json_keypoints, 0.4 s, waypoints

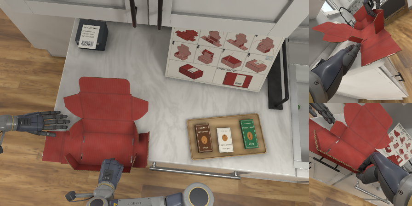R 423 -26 962, 12 0 -99, 99 -1 12, 0, tips 15 36 124, 18 48 124, 7 49 125, -10 43 56, -22 42 51. L 553 268 908, 7 -27 -96, -24 93 -28, 29, tips 55 -104 74, 27 -144 97, 5 -153 102, -18 -145 97, -39 -121 88. Base. Camera 381 -195 1990, 30 3 -95, 11 -99 1
{"right": {"points": [407.7, -26.3, 1080.6, 412.6, -26.3, 960.3, 432.5, -26.6, 962.8], "thumb": [14.6, 35.6, 123.7], "index": [18.3, 47.9, 123.8], "middle": [6.8, 49.0, 124.7], "ring": [-10.0, 43.3, 55.7], "little": [-22.0, 42.1, 50.8]}, "left": {"points": [544.2, 300.9, 1023.4, 546.9, 291.5, 901.2, 558.6, 245.5, 915.0], "thumb": [55.0, -103.9, 74.3], "index": [26.9, -143.6, 96.7], "middle": [4.6, -153.1, 102.3], "ring": [-17.8, -144.5, 96.9], "little": [-39.1, -120.7, 88.1]}, "base": [0.0, 0.0, 0.000]}

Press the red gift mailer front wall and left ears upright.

{"right": {"points": [408.3, -27.1, 1080.0, 413.0, -27.2, 959.6, 432.8, -27.5, 962.1], "thumb": [17.6, 62.5, 112.7], "index": [19.4, 36.9, 118.5], "middle": [4.6, 35.4, 116.8], "ring": [-10.4, 42.7, 55.9], "little": [-21.5, 41.7, 51.1]}, "left": {"points": [479.0, 238.5, 1023.9, 482.5, 230.2, 901.7, 502.0, 186.6, 915.3], "thumb": [55.3, -103.8, 74.3], "index": [26.9, -144.2, 96.2], "middle": [4.6, -153.2, 102.2], "ring": [-18.1, -144.8, 97.6], "little": [-39.5, -122.9, 84.9]}}
